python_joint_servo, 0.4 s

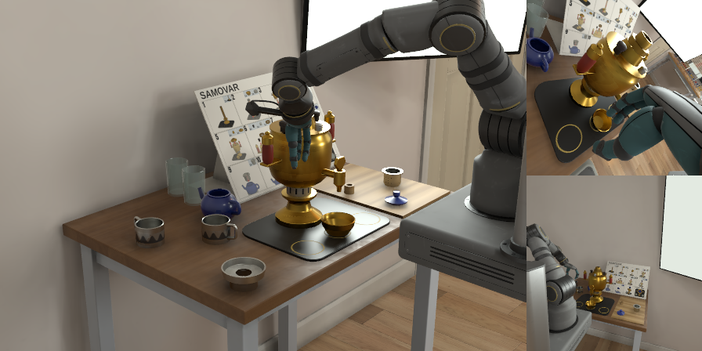R joints -85 35 -56 101 -8 64 101, 428 175 223, -1 1 -100, 42 -91 -1, 37, tips 13 14 105, 20 64 106, 5 64 106. Torso joints 566. Base. Camera -526 1292 730, 64 -68 -35, -73 -68 -1
arm.servo_j([-1.479, 0.604, -0.985, 1.764, -0.146, 1.110, 1.770])
arm.gripper.move(0.037)
arm.move_thumb(0.013, 0.014, 0.105)
arm.move_index(0.020, 0.064, 0.106)
arm.move_middle(0.005, 0.064, 0.106)
torso.move(0.566)
base.move(0.000, 0.000, 0.000)

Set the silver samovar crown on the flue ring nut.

arm.servo_j([-1.525, 0.756, -0.815, 1.757, -0.116, 0.900, 1.774])
arm.move_thumb(0.013, 0.015, 0.105)
arm.move_middle(0.005, 0.063, 0.105)
